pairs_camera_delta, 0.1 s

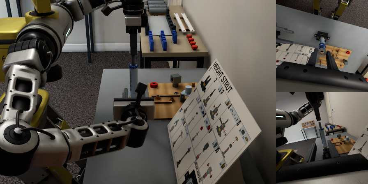R -13 2 1001, -2 -46 89, 100 -1 1, 37. L -14 -140 1092, 0 89 46, -2 -46 89, 29. Base. Camera 669, 0 -89 -46

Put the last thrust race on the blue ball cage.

R: position x=+0 y=+0 z=+0 | L: position x=-1 y=+6 z=+3 rotation rx=+0.1 ry=-0.1 rz=+0.1 grip=-29 | base forward=+0 left=+0 turn_left=+0.0
